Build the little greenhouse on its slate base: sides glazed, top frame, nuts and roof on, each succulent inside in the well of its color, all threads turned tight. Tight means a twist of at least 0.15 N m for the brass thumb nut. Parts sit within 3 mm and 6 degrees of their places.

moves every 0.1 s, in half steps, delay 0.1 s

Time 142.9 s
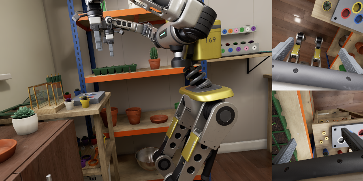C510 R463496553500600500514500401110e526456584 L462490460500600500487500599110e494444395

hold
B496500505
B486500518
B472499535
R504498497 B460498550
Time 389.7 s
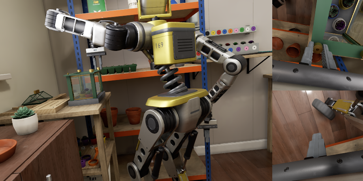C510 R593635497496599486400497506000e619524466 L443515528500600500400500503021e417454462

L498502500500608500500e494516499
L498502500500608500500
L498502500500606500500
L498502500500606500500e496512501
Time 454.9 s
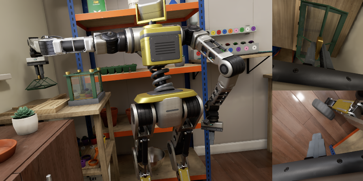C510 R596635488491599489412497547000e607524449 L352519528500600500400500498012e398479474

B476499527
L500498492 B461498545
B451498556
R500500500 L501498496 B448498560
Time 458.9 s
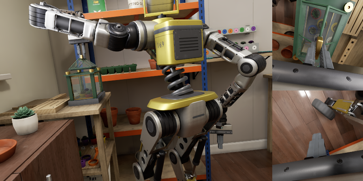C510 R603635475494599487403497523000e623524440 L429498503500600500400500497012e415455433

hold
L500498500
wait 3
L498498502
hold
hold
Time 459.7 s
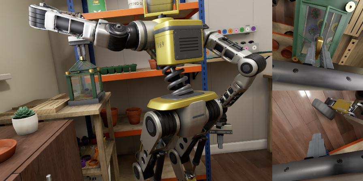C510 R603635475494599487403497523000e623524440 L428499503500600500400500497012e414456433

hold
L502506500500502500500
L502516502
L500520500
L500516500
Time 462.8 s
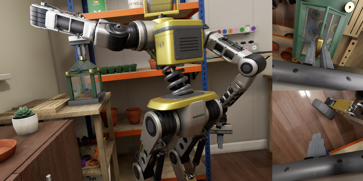C510 R603635475494599487403497523000e623524440 L429500503500600496400500498012e415455435

L500520500
L500512498
L500504500
hold
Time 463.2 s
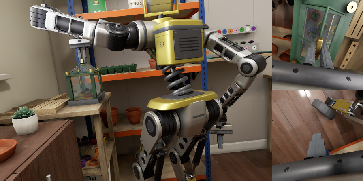C510 R603635475494599487403497523000e623524440 L429503503500600495400500498012e414456436

hold
L500502500500500500516
hold
hold
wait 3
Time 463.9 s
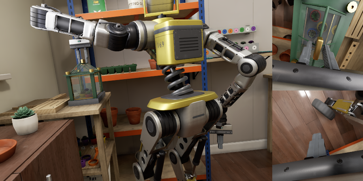C510 R603635475494599487403497523000e623524440 L429503503500600495400500498028e414456436

L500472500
L502444498500500500517
L507424484e511472492
L516414468500500500529e513472481
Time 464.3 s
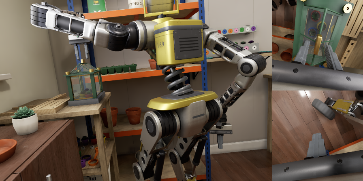C510 R603635475494599487403497523000e623524440 L429497503500600495400500498039e415454436

L522408455e512476475
L525412450500500500512e512480475
L522428455e511482482
L516446466e511482486
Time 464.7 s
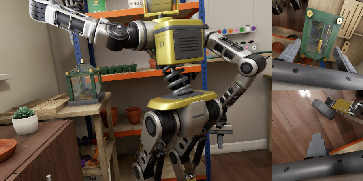C510 R603635475494599487403497523000e623524440 L434476493500600496400500498080e418449431

L509470482e509486492
hold
hold
hold
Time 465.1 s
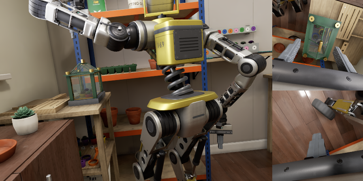C510 R603635475494599487403497523000e623524440 L435471490500600495400500498080e419446429

hold
hold
hold
hold
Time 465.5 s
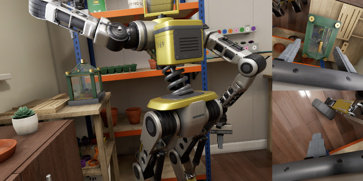C510 R603635475494599487403497523000e623524440 L435471490500600495400500498080e419446429

hold
hold
hold
hold
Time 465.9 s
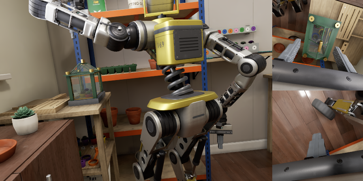C510 R603635475494599487403497523000e623524440 L435471490500600495400500498080e419446429

done
